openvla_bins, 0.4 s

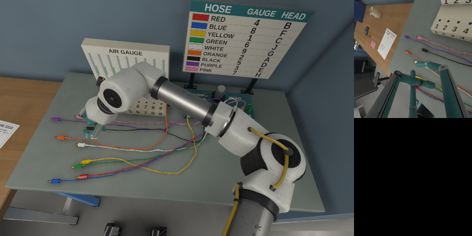R -311 25 602, -65 30 70, 73 48 48, 43, tips 0 53 154, 13 7 199, -13 7 200. Base. Camera 692, 6 -53 -84

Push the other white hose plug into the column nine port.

117 140 153 126 132 105 63 128 128 128 128 128 128 128 128 128 128 128 128
